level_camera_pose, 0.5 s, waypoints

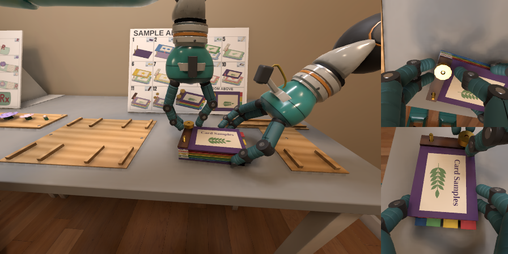R 89 162 224, -68 73 7, 3 -6 100, 86, tips 0 -53 145, 12 51 146, -12 50 146. L -2 136 265, -1 100 -1, 99 1 12, 27, tips 0 22 146, 12 -21 146, -12 -22 147. Base. Head -3 30. Camera 188, 0 50 87, 100 0 0
R522540306432573507503494600086t500500500i500500500m500500500 L500534316499600499599501512027t500500500i500500500m500500500 B500500500 E500500

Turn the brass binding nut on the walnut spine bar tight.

R522540306432573507503493600072t500506500i500495500m500494500 L499534316499600499599501512002t500493500i500506500m500507500 E499499
